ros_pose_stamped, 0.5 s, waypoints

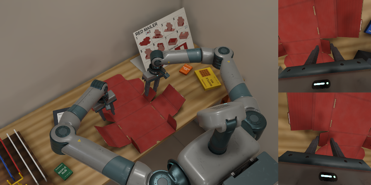R 652 -144 59, 0 12 -99, -1 99 12, 50. L 648 148 58, 1 -12 -99, -1 99 -12, 51. Base. Camera -232 549 1413, 52 -36 -77, -57 -82 0
right_pose: {position: {x: 0.6520, y: -0.1435, z: 0.0590}, orientation: {x: -0.006, y: 0.998, z: 0.061, w: 0.001}}
right_gripper: {position: 0.0502}
left_pose: {position: {x: 0.6481, y: 0.1478, z: 0.0579}, orientation: {x: -0.007, y: 0.998, z: -0.059, w: 0.002}}
left_gripper: {position: 0.0506}
base: {forward: 0.0000, left: 0.0000, turn_left: 0.000}

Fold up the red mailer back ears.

right_pose: {position: {x: 0.6510, y: -0.0602, z: 0.0576}, orientation: {x: -0.006, y: 0.983, z: 0.185, w: 0.001}}
right_gripper: {position: 0.0499}
left_pose: {position: {x: 0.6493, y: 0.0651, z: 0.0566}, orientation: {x: -0.007, y: 0.983, z: -0.185, w: 0.005}}
left_gripper: {position: 0.0503}
base: {forward: 0.0000, left: -0.0001, turn_left: 0.000}
